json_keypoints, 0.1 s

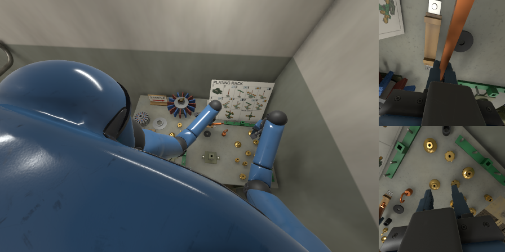R 572 -116 1023, 14 -3 -99, -21 -98 0, 40. L 516 204 914, -9 16 -98, -87 -50 -1, 12. Base. Camera 84 37 1723, 39 27 -88, 56 -83 0
{"right": {"points": [555.8, -113.3, 1142.3, 578.4, -87.0, 1023.5, 565.8, -145.8, 1023.3]}, "left": {"points": [526.7, 184.5, 1031.6, 502.7, 196.3, 913.6, 530.2, 212.1, 913.8]}, "base": [0.0, 0.0, 0.000]}

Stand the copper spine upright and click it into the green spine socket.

{"right": {"points": [544.5, -131.5, 1125.8, 579.8, -112.4, 1008.8, 559.6, -169.0, 1008.9]}, "left": {"points": [500.1, 181.7, 1047.8, 490.0, 179.8, 927.8, 507.3, 189.8, 927.8]}, "base": [0.0, 0.1, 0.000]}
